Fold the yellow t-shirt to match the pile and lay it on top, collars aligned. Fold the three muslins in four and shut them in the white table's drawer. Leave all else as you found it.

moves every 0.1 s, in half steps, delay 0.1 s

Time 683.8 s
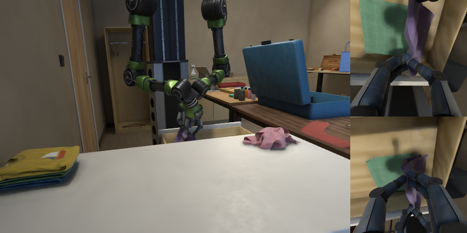C514 R515591512488599505403490479000t500489645i512503646m488504647e441521563 L508591542491599488404489476000t500508644i512496647m488497646e574519624

hold
hold
hold
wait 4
R516500504501500503500 L514500503501500503500
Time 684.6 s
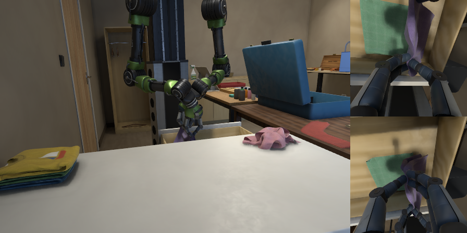C514 R515591512489599505403490479000t500489645i512503646m488504647e441521563 L508591542492599488404489476000t500508644i512496647m488497646e574519624

R530500507500500504500 L529500506
R543500508500500504500 L541500507500500504500
R547500508500500504500 L545500509500500504500
R549500509501500507500 L546502510500500504500
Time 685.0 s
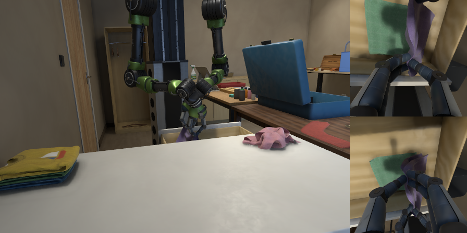C514 R520591513486599505403488479000t500489645i512503646m488504647e443522559 L513591542490599488404487476000t500508644i512496647m488497646e573518628

R548500511501498507500 L546502510499500506500
R546502510499498506500 L544502511499500506500
R542506510499498506500 L544506511501500507500
R540516509500498509500 L540516509499502506500
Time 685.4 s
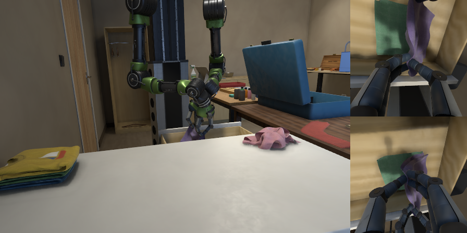C514 R529591515482598505404483478000t500489645i512503646m488504647e448523553 L522591544486598488404483476000t500508644i512496647m488497646e568516635

R538528508499496511500 L537530510498502508500
R534542508499494511500 L534542508497502510500
R531548509497494510500 L531548509497502510500
R529548508496496512500 L529548508496502507500
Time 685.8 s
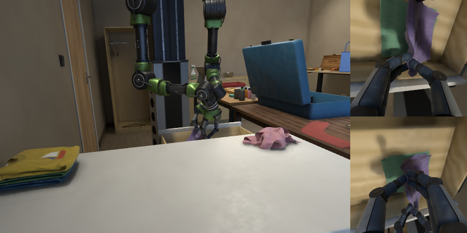C514 R535597516475597504406477476000t500489645i512503646m488504647e455524548 L529597546480597487405477477000t500508644i512496647m488497646e559515637

R528544507496500512500 L527546509496500507500
R526540506496502512500 L523542507499498506500
R523538507497504510500 L521540508499498506500
R521536508495504509500 L520536506499498506500
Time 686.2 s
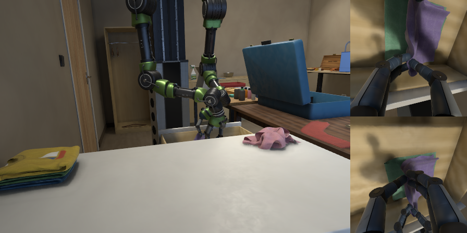C514 R540605518467594502408469476000t500489645i512503646m488504647e464524544 L533605547475596485407472477000t500508644i512496647m488497646e552516635

R517532506496504507500 L517532506
R510520503 L511520505
R504510502
L501502503500500500500
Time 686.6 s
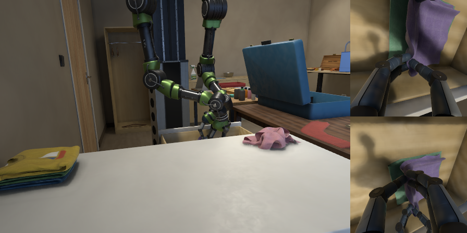C514 R543610519463593501409464478000t500489645i512503646m488504647e470524542 L536610548473595485407470477000t500508644i512496647m488497646e548517631

hold
hold
hold
hold
R502502501499500502500 L500502500
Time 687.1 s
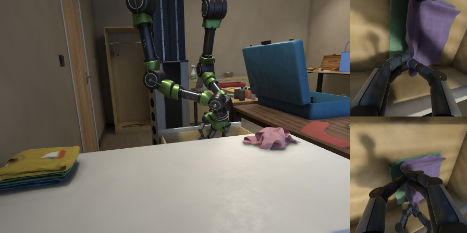C514 R543611519464593501409465478000t500489645i512503646m488504647e471524542 L536610548473595485408470477000t500508644i512496647m488497646e548517631

R504506502 L502508501499500502500
R505510503498500504500 L505510503
R504512502 L505512503499500502500
R505510503498500504500 L505512503499500502500
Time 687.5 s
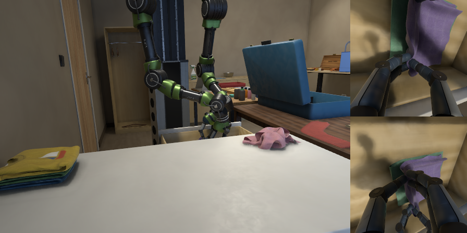C514 R544612519462593500410463478000t500489645i512503646m488504647e472523541 L537612548472595484408469477000t500508644i512496647m488497646e547518630

R505510503 L505512503
R506510501498500504500 L505512503499500502500
R505512503 L505512503
R506510501498500504500 L505510503499500502500
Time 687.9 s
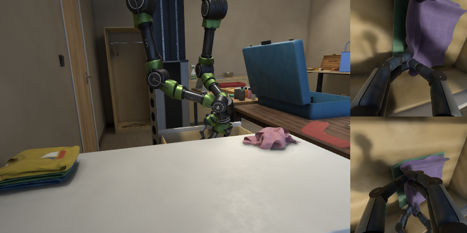C514 R545614519460592499410461479000t500489645i512503646m488504647e475523541 L538614548471594484408468477000t500508644i512496647m488497646e546518629

R505510503 L505510503
hold
hold
hold
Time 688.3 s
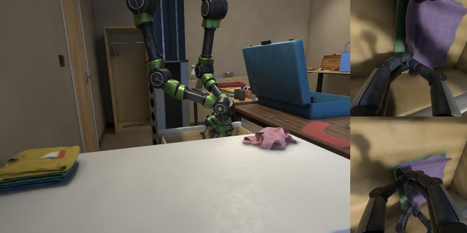C514 R546616519459591499411460479000t500489645i512504646m488504647e478522540 L539616549470594484408467477000t500508644i512496647m488497646e545519627

hold
hold
hold
R497500501 L497500501
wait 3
Rt500522488i500485491m500482490 Lt500479489i500519490m500515492
Rt500512494i500495496m500493495 Lt500490494i500508494m500505496
Rt500498499i500508500m500508499 Lt500504500i500493499m500491500
Rt500491501i500514501m500515500 Lt500512502i500486500m500485501
Rt500489502i500515501m500515501 Lt500514502i500485500m500485501
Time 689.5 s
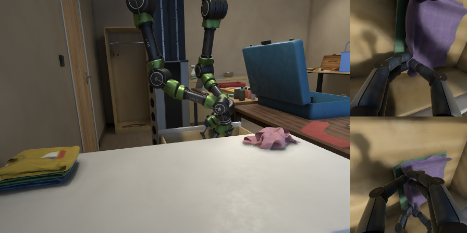C514 R546616519459591499411460479000t500490644i512506646m488506646e478522540 L539616549470594484408467477000t500508643i512494646m488494645e546519627

Rt500492501i500510501m500510501 Lt500510501m500490501
Ri500504500m500504500 Lt500503500i500496500m500496500
hold
Lm500501500
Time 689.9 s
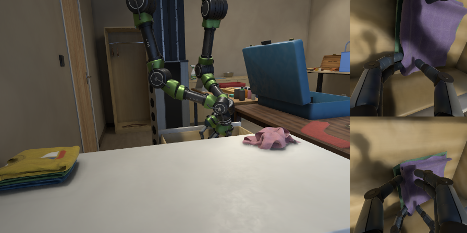C514 R546616519459591499411460479023t500479645i512520647m488520646e478522540 L539616549470594484408467477023t500521645i512481646m488481646e546519627

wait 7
R514496503502498501500 L513496505500502500500
R528492507503498499500 L527494509
R534486508m500499500 L534488508500504500500
R529482508504500497500 L531482509
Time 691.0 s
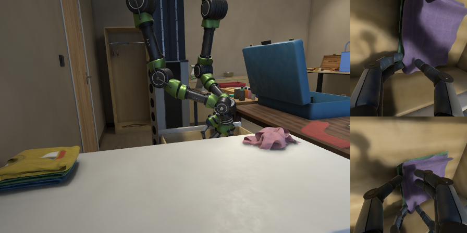C514 R549615520459591499411460478023t500479645i512520647m488520646e480522539 L542615550470594484408467478023t500521645i512481646m488481646e544519626

R524470506504498497500 L526468506499502497500
R520458506503498495500 L519458507500500496500
R513446505503498495500 L511448505499500493500
R505442503504500493500 L505444503499500493500
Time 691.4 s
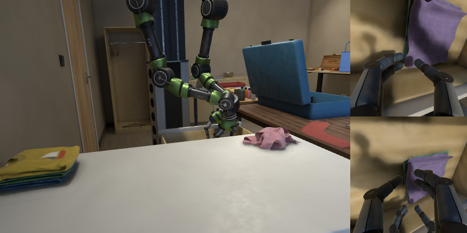C514 R553609521461592500411462476023t500479645i512520647m488519646e482521539 L547609551471594484408468479023t500521645i512481646m488481646e540518625

R500440500503500490500 L499440502502502492500
R494440499502500487500 L496440498503502490500
R492440498503502486500 L492440498504500488500
R489440499503502486500 L490440497504500488500
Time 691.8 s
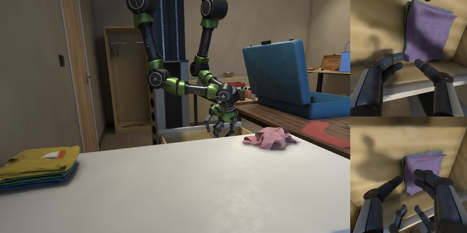C514 R553599521467594502408469476023t500479645i512520647m488519646e476523541 L547599551476596485406473480023t500521645i512481646m488481646e538516631

R487440498503502486500 L487440498504500488500
R488440496500502487500 L488440496504502488500
R487442495502502487500 L487442495504500488500
R485444495502502487500 L485444495503500490500
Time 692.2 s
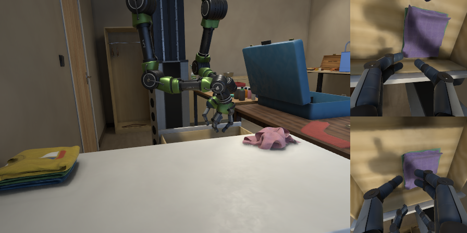C514 R552588521476597504405478477023t500479645i512520647m488519646e468524543 L545588550483598487404481479023t500521645i512481646m488481646e541514638

R481446493502502487500 L481446493502500492500
R478448491502500487500 L478448491502500492500
R477452488503500490500 L477450488502500492500
R475454487503500490500 L476454485502500492500
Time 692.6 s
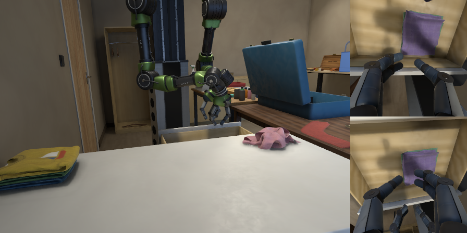C514 R549578519484599505404486477023t500479645i512520647m488519646e462524545 L542579549489599489403487479023t500521645i512481646m488481646e547513642

R475458487502500492500 L476456485502500492500
R476460485502500492500 L476460485502500492500
R476462485502500492500 L475462487501500494500
R478468486502500492500 L477468488501500494500
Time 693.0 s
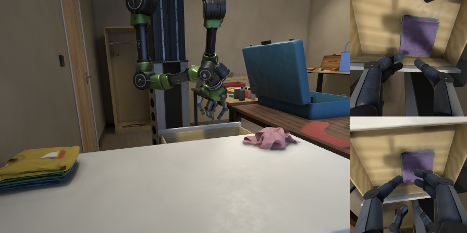C514 R545571517490599506403491477023t500479645i512520647m488519646e457524547 L538571546494599490403492479023t500521645i512481646m488481646e555513642

R484478492 L484478492
hold
hold
hold
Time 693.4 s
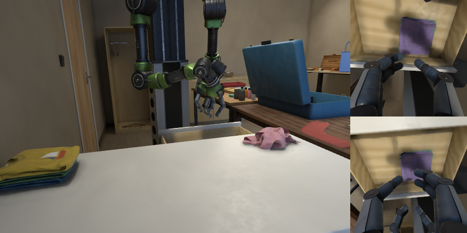C514 R542567515493599507403494477023t500479645i512520647m488519646e455524548 L536567545497599491402495479023t500521645i512481646m488481646e560514640

L498498499
R497490501e499490502 L497490501e500490500
R497472501e499472502 L497472501e500472500
R497454501e500456500 L499454502e499456502
R499442502e500450500 L499444502e500450500
R499440502e500450500 L499442502e500450500
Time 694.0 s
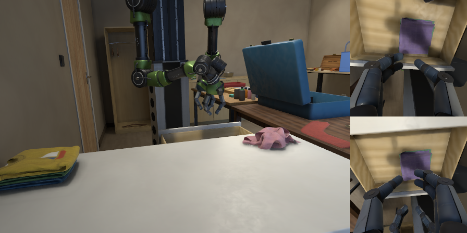C514 R542563515493599507403494477023t500479645i512520647m488519646e455520548 L536563545496599491402494479023t500521645i512481646m488481646e560510640

R500446500e500450500 L500446500e500450500
R500462500e499452502 L500460500e500452500
R500480500
hold
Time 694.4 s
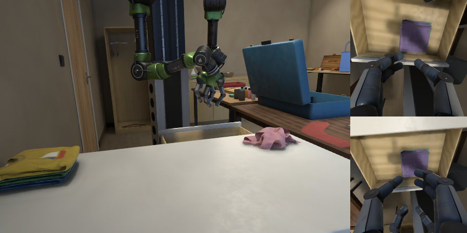C514 R542553515493599507403494477023t500479645i512520647m488519646e455511548 L536553545496599490402495479023t500521645i512481646m488481646e560501640

hold
hold
hold
B502501498
B509508489
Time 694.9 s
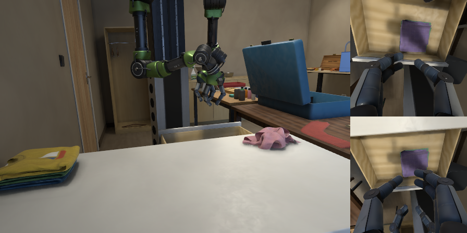C514 R542553515492599507403494477023t500479645i512520647m488519646e455510548 L536553545496599491402494479023t500521645i512481646m488481646e560500640

B521518475
B531527463
B536531458
B535530460
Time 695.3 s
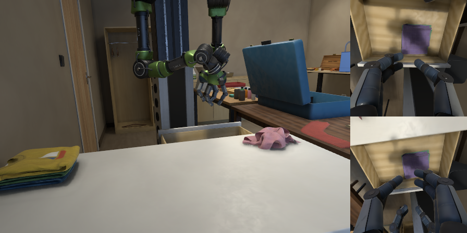C514 R545552509494600507402495483023t500479645i512520647m488519646e462510547 L541552539497599490401495485023t500521645i512481646m488481646e572500632

B528523468
B515513482
hold
hold
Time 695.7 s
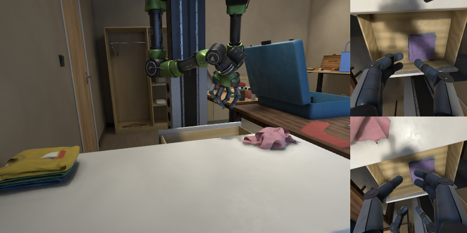C514 R556553497493599509400494493023t500479645i512520647m488519646e472510545 L554553527494599492400494494023t500521645i512481646m488481646e591500619

hold
hold
hold
L507502495
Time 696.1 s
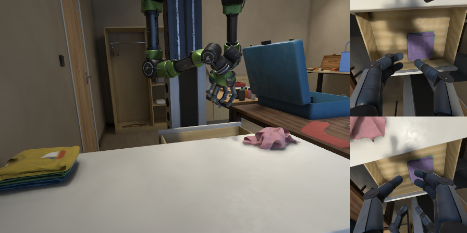C514 R552552500494600508400495493023t500479645i512520647m488519646e472510545 L550553530495599491400495495023t500521645i512481646m488481646e590500619

hold
hold
hold
R497500492499492497500t500495500i500505500m500506500 L520498492501494498500t500503500i500497500m500497500
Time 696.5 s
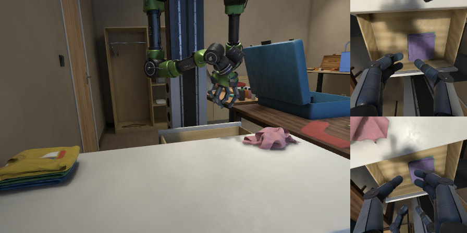C514 R554553498494599508400494493023t500479645i512520647m488519646e472510545 L552553529495599491400494495023t500521645i512481646m488481646e590500619

R502504479497484496500 L547498479504488497500
R505506469496478495500 L568498467506482496500t500502500
R506508467494476495500t500498500i500502500 L575498462508480497500
R505508464492474494500 L578498457508478497500
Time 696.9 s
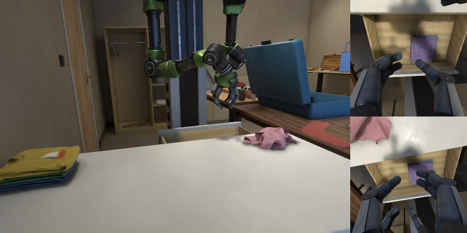C514 R554553496495600507401496485032t500475645i512524647m488524646e474510544 L558553526496600493401495488028t500523645i512478647m488479647e584501618

R504508466493470492500 L578498452507478495500
R504508466495468493500 L576496447507476495500
R507510465495468493500 L576498440507476495500
R508512466496468495500 L574498434506480496500
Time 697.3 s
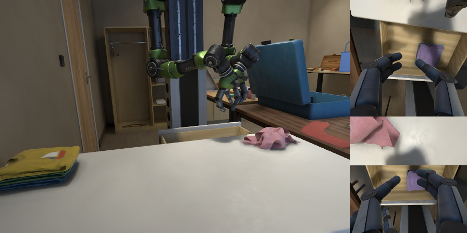C514 R555555489499600502405499468034t500474645i512525647m488525646e477510541 L572552518499600497403498475028t500523645i512478647m488478647e576505608

R509512469497468496500 L570500428504488497500
R508512471498470499500 L567500426501492498500
R510512471500470500500 L563500425499494497500
R510512476500470500500 L560500423499494497500
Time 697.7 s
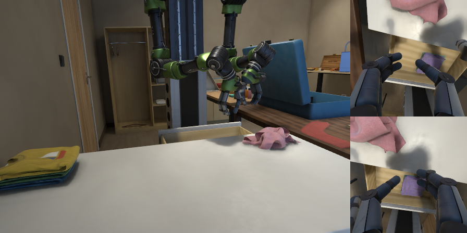C514 R557557483501600500414501450034t500474645i512525647m488525646e482509537 L585553505500600500406500465028t500523645i512478647m488478647e576508593

R511510479500470500500 L557500424499494497500
R512510481500472500500 L551502423500494500500
R511512483500474500500 L544502426
R510512485500476500500 L539502428498496499500
